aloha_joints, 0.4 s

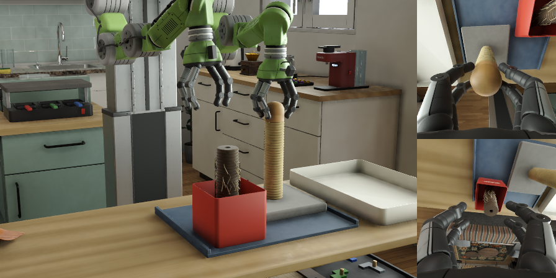R joints -4 22 67 29 126 140 35, 638 -155 336, 15 2 -99, -8 100 0, 69, tips 19 -43 147, 18 43 146, -18 42 146, -18 -43 147. L joints -13 18 79 7 133 130 -133, 592 85 281, 0 0 -100, -14 -99 0, 42, tips 19 29 146, 18 -29 147, -18 -30 146, -18 30 146. Torso joints 813. Base. Camera 1865 -860 556, -85 49 -22, 50 87 -1
[-0.219, 0.321, 1.374, 0.118, 2.314, 2.277, -2.319, 0.33, 0.019, 0.029, 0.146, 0.018, -0.029, 0.147, -0.018, -0.030, 0.146, -0.018, 0.030, 0.146, -0.075, 0.383, 1.171, 0.501, 2.200, 2.451, 0.616, 0.55, 0.019, -0.043, 0.147, 0.018, 0.043, 0.146, -0.018, 0.042, 0.146, -0.018, -0.043, 0.147, 0.813, 0.000, 0.000, 0.000]

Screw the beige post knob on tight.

[-0.219, 0.310, 1.256, 0.316, 2.227, 2.403, -1.518, 0.40, 0.019, 0.033, 0.146, 0.018, -0.034, 0.147, -0.018, -0.034, 0.146, -0.018, 0.034, 0.146, -0.075, 0.383, 1.171, 0.501, 2.200, 2.452, 0.616, 0.55, 0.019, -0.043, 0.147, 0.018, 0.043, 0.146, -0.018, 0.043, 0.146, -0.018, -0.043, 0.147, 0.813, 0.000, 0.000, 0.000]
